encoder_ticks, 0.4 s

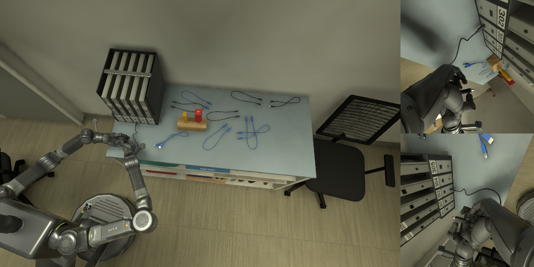R joints 106 61 -105 105 102 -28 143, 588 -160 151, 44 90 -5, 27 -18 -94, 0, tips 18 37 106, 19 52 107, 7 45 62, -10 43 56, -22 41 51. L joints 61 2 -44 77 66 -51 149, 610 -180 159, 29 -92 26, -14 23 96, 15, tips 17 -24 107, 18 -65 108, 7 -43 73, -10 -41 61, -22 -40 55. Torso joints 194. Base. Camera 336 -721 1354, 34 11 -93, 32 -95 1
3254,2737,849,3240,3204,1726,3675,0,18,37,106,19,52,107,7,45,62,-10,43,56,-22,41,51,2744,2069,1544,2926,2794,1472,3748,15,17,-24,107,18,-65,108,7,-43,73,-10,-41,61,-22,-40,55,194,0,0,2048

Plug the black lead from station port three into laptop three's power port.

3254,2737,849,3239,3206,1725,3674,0,19,47,100,21,42,101,7,45,62,-10,42,56,-21,41,51,2738,2077,1546,2938,2796,1470,3749,13,17,-27,106,18,-66,108,6,-44,79,-10,-39,65,-21,-39,59,194,0,0,2048
